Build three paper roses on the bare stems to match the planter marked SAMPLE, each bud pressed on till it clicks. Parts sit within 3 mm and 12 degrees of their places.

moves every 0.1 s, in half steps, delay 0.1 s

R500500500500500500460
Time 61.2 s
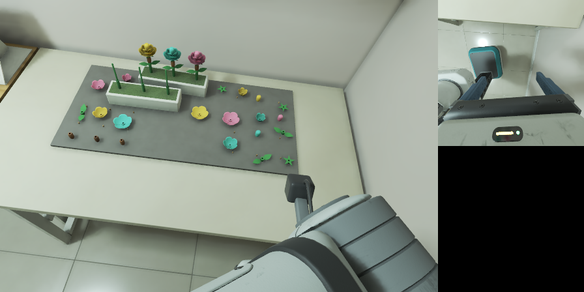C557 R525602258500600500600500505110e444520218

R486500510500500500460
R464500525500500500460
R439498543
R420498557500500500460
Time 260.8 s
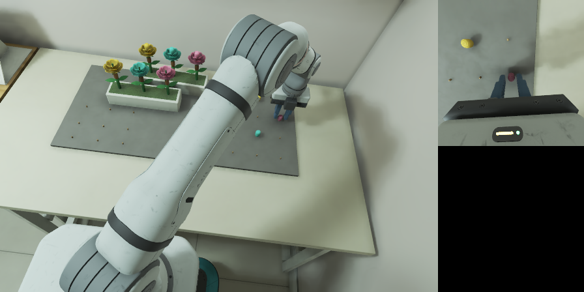C557 R567679397500600500600500491024e521568335

R500500500500500500497
hold
R500498500500500500497
hold
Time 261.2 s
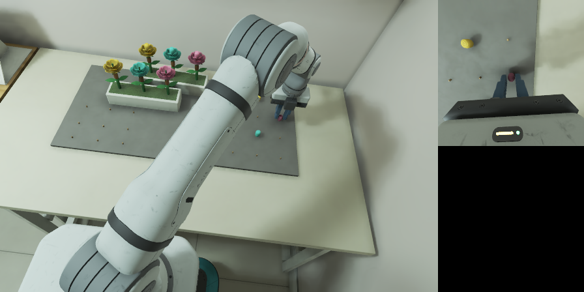C557 R567679397500600500600500491018e521568335

R500498500500500500497
hold
R500500500500500500497
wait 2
R496478499
R488456500
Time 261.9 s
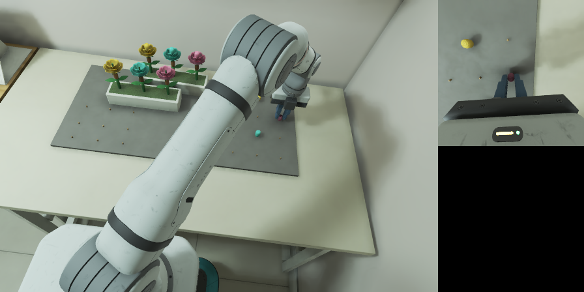C557 R567679397500600500600500491015e521568335

R461436504
R432432508
R409432510
R401436511
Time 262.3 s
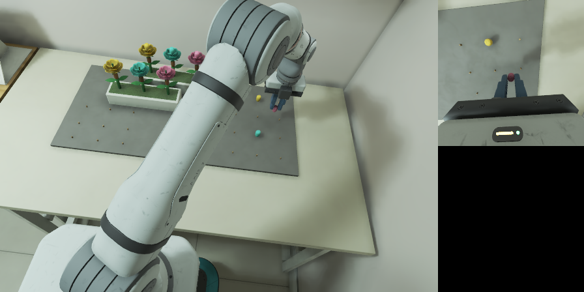C557 R557667398500600500600500491015e515560333

R397442510
R397446512
R395448512
R395450512
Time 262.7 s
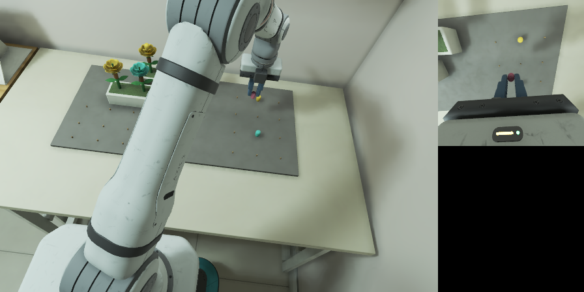C557 R537655400500600500600500491015e503549330

R393452512
R391456511
R391456511
R391458511
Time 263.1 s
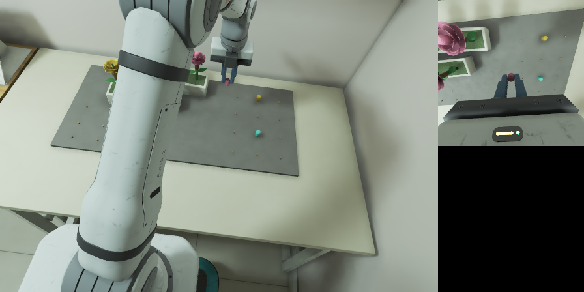C557 R515646403500600500600500491015e491542326

R391460511
R389464511
R389468513
R389472513
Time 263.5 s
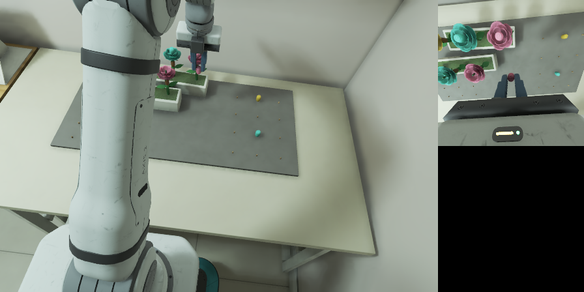C557 R493638405500600500600500491015e480537324

R395484512
R409498510
R440514507
R471524504
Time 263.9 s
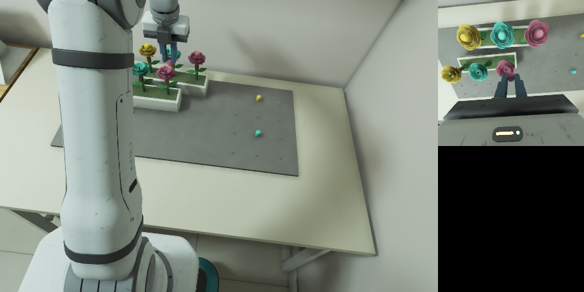C557 R473636408500600500600500491015e471536323

R492520501
hold
hold
hold
hold
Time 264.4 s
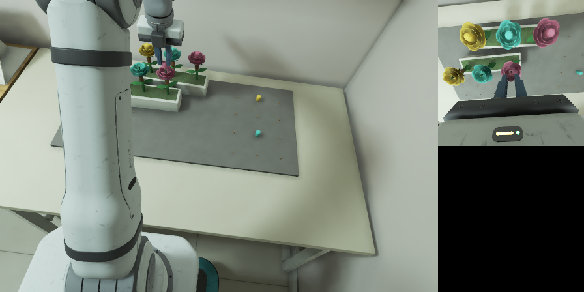C557 R471639408500600500600500491015e470538325

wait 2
R500502500
R500504500
R500508500
R500510498
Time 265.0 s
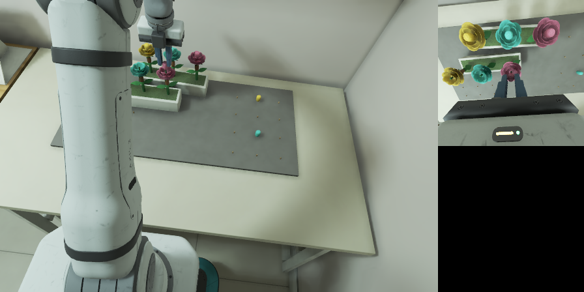C557 R471640408500600500600500491015e470538325

R500512498
R500512500
R500512500
R500510500
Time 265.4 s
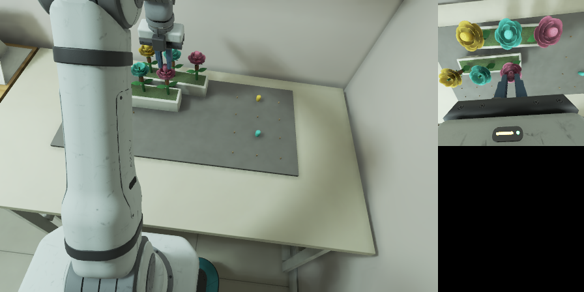C557 R471642408500600500600500491015e470538326

hold
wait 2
R500504500500500500495
R500512500500500500504
R500516500
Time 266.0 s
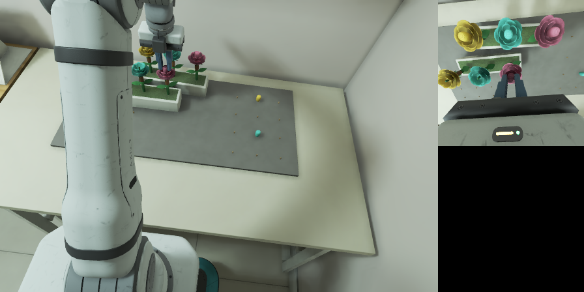C557 R471643408500600500600500491015e470539327

R500520500
hold
hold
hold
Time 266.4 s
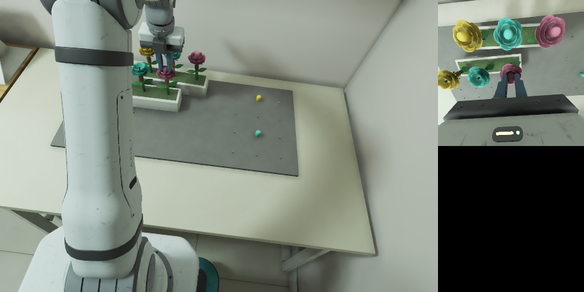C557 R471644408500600500600500491015e470539327

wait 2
R498508500
R498502500
R500500500
R500496500500500500500
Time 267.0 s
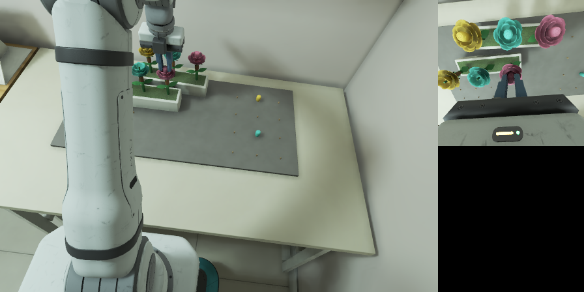C557 R471644408500600500600500491015e470539327

hold
hold
hold
R500496500500500500510
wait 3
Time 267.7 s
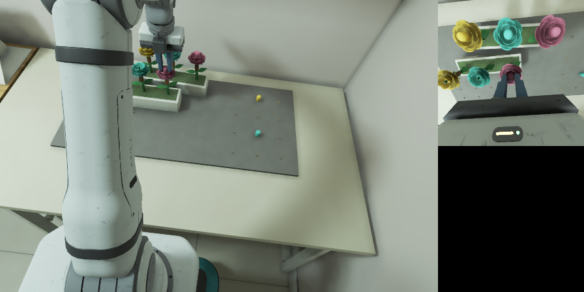C557 R471643408500600500600500491021e470539327

hold
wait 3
R507480497500500500504
R520462491
R552464480
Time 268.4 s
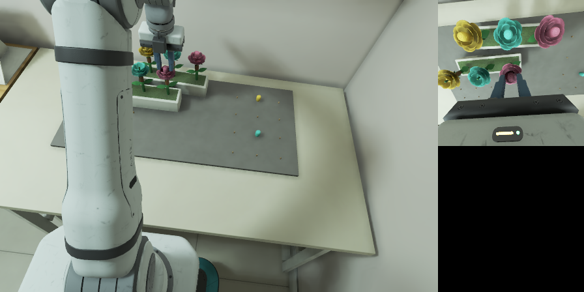C557 R472642408500600500600500491027e470538326

R582484468
R601504463
R603512461
R603520461
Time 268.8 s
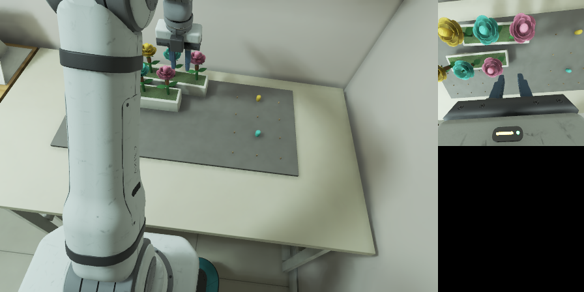C557 R486638402500600500600500491029e476535321

R603524461
R603530461
R601532461
R599536463
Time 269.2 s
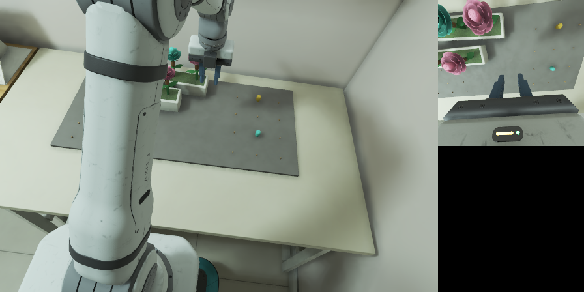C557 R506643395499600500600501491029e484535319

R597540462
R597544464
R595550464
R590556467
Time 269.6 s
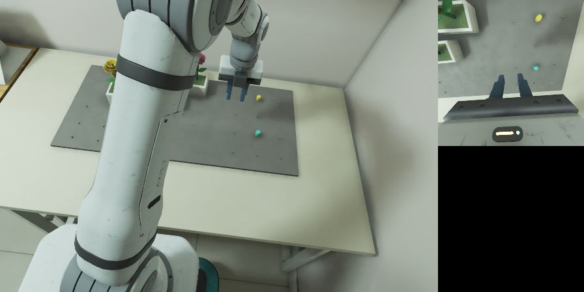C557 R526651387499600500600501491029e494537319

R584564468
R567568474
R549568481
R526556490
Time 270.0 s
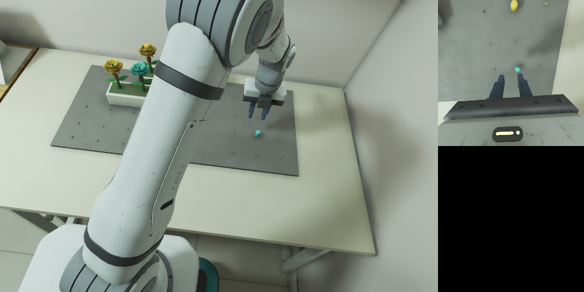C557 R543663381499600500600501491029e505543322

R511540496
R500520498
R500506500
hold
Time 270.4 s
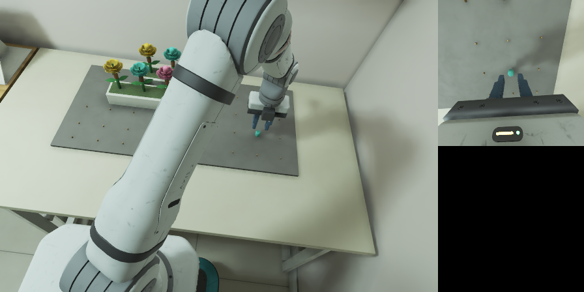C557 R546672379500600500600500491029e509548325

hold
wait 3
R498518498
R498534498500500500497
R498538498
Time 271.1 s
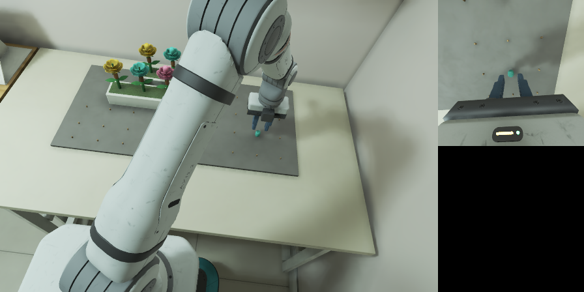C557 R546674379500600500600500491029e509548325

R500526500
R498512498
hold
R500500500
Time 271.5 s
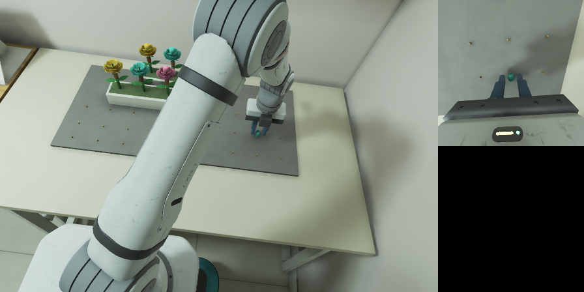C557 R546679379500600500600500491026e511551327

R500500500500500500497
hold
hold
R500500500500500500497
hold
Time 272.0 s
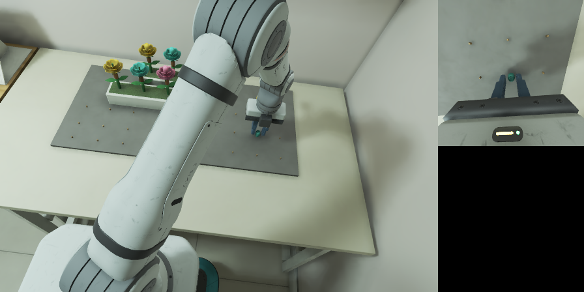C557 R546679379500600500600500491023e511551327

R500500500500500500497
hold
R500498500500500500497
hold
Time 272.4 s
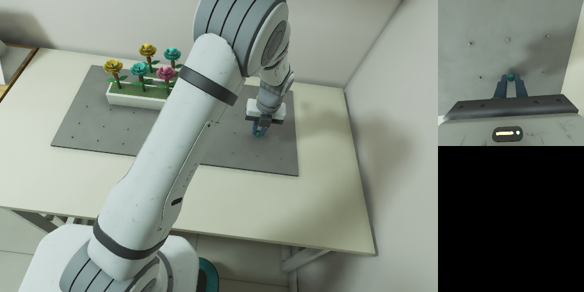C557 R546679379500600500600500491017e511551327

R500498500500500500497
hold
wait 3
R498480500
R490458502
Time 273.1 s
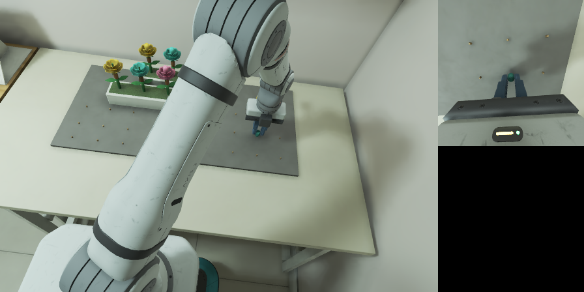C557 R546679379500600500600500491015e511551327

R466436511
R440428519
R421426524
R413430525
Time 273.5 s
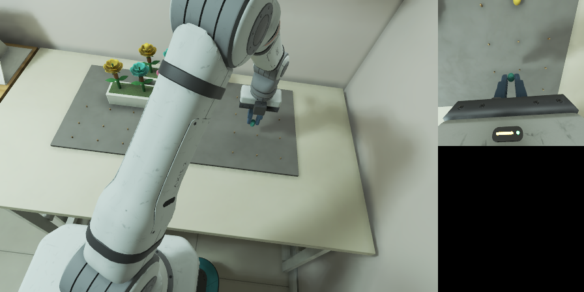C557 R538666382500600500600500491015e505545324

R411434529
R409440528
R406442530
R404444530
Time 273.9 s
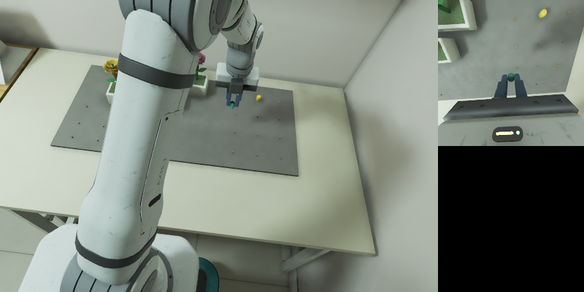C557 R520653388500600500600500491015e493538320

R402446531
R402448531
R400450531
R400452531
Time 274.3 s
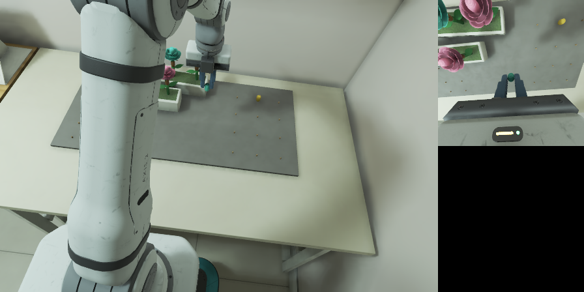C557 R500643394500600500600500491015e483534318

R398456533
R398460533
R396464532
R396470532
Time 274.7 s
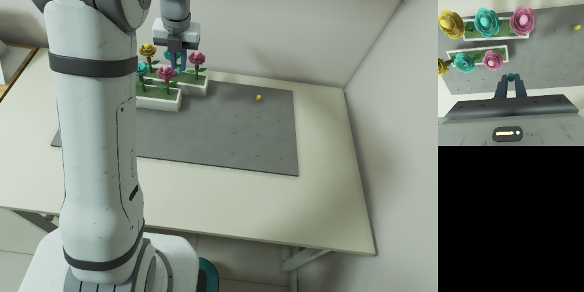C557 R480634400500600500600500491015e474533318

R394478534
R396492534
R408516530
R430538522
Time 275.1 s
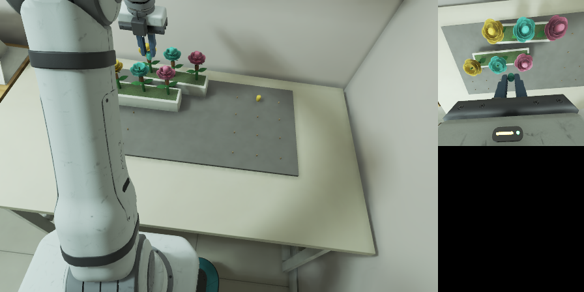C557 R459630407500600499600500491015e466535321

R462544512
R485538504
R498522500
hold
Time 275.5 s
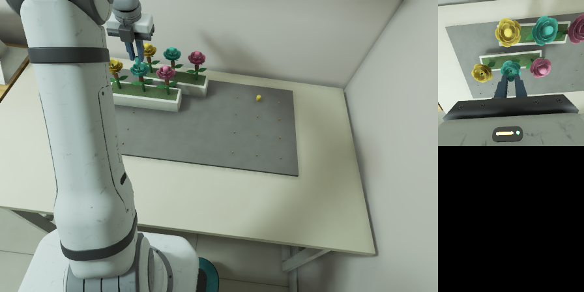C557 R452639409500600499600500491015e462539326

R500500500502500500500
R500498500
hold
hold
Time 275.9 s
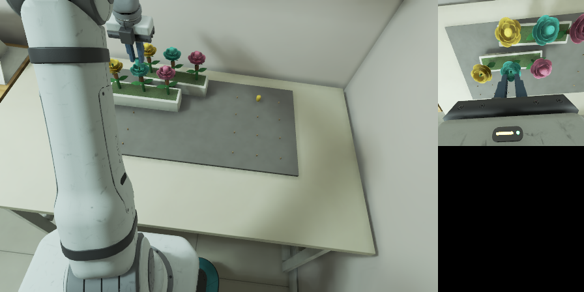C557 R451639409500600500600500491015e462539326

hold
R500502500
R500506500
R500510500
R500510500
R500512500
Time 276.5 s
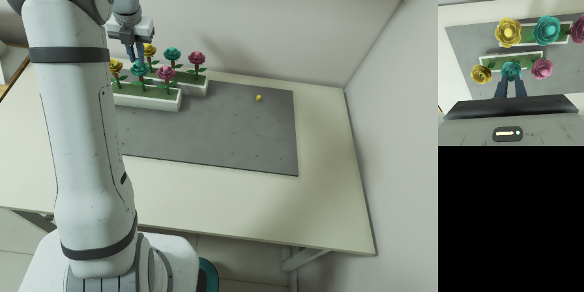C557 R451640410500600500600500491015e461539327

R500512500
R500512498
R500508498
hold
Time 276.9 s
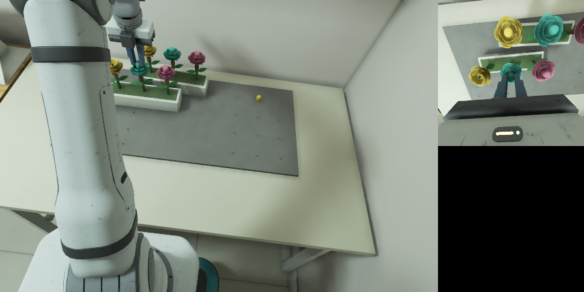C557 R451642410500600500600500491015e461540328

hold
R500500500
hold
R500502500500500500495
R500506500500500500504
R500512500
